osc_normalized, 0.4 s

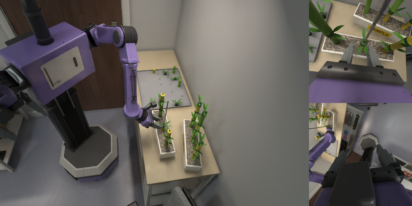R 401 -293 526, 14 26 -95, -17 -94 -28, 94. L 575 178 123, 49 51 -71, 72 -70 0, 41. Base. Camera 856 -340 1014, -33 54 -77, 81 59 6

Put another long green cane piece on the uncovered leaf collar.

[0.000, 0.000, 0.000, 0.000, 0.000, 0.000, -1.00, -0.111, 0.101, 0.003, 0.000, 0.000, 0.000, 0.13, 0.000, 0.000, 0.000]
